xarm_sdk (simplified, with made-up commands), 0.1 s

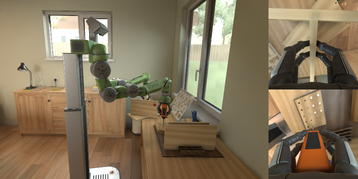R 577 -60 913, -2 -2 -100, 91 -42 -1, 31, tips 19 -23 145, 18 24 145, -18 26 146, -18 -25 145. L 534 383 907, 3 1 -100, -90 43 -2, 7, tips 18 11 145, 18 -12 145, -18 -13 145, -18 11 145. Base. Camera 118 -1210 1362, 17 96 -20, 98 -17 1
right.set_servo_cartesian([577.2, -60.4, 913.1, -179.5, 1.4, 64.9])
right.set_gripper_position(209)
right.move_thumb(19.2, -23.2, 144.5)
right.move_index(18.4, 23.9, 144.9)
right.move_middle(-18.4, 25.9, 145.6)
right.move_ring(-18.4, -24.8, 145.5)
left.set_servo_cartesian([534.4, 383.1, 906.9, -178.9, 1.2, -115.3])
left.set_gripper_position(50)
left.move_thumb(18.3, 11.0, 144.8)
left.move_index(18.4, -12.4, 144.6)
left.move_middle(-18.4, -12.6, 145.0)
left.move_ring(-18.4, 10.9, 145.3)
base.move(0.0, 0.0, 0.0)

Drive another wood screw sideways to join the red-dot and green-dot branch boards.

right.set_servo_cartesian([577.7, -59.9, 906.8, -179.4, 1.5, 64.9])
right.set_gripper_position(110)
right.move_thumb(18.3, 11.9, 126.5)
right.move_index(18.4, -26.1, 112.9)
right.move_middle(-18.4, -24.9, 114.5)
right.move_ring(-18.4, 25.5, 114.3)
left.set_servo_cartesian([529.1, 376.4, 880.4, -179.9, -0.1, -115.4])
left.set_gripper_position(0)
left.move_thumb(18.5, -23.3, 121.8)
left.move_index(18.4, 34.4, 108.0)
left.move_middle(-18.4, 34.4, 108.3)
left.move_ring(-18.4, -36.3, 107.0)
base.move(0.0, 0.1, 0.0)
